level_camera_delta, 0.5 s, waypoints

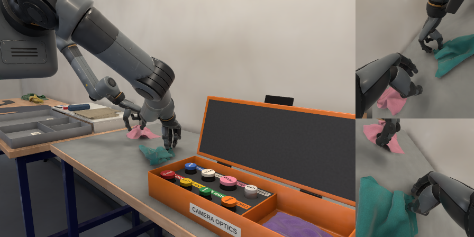R -36 370 1167, 0 100 -1, 35 1 94, 31, tips 17 23 123, 26 71 125, 6 71 125, -13 40 66. L -190 309 1243, 6 100 1, -96 6 -29, 37, tips 17 -20 123, 26 -73 124, 6 -74 125, -13 -40 67. Camera 397, 0 21 98, 100 0 0

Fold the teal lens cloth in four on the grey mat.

R500509500501502499501t500501500i500500500m500500500r500500500 L500500500500499500499t500500500i500499500m500501500r500500500
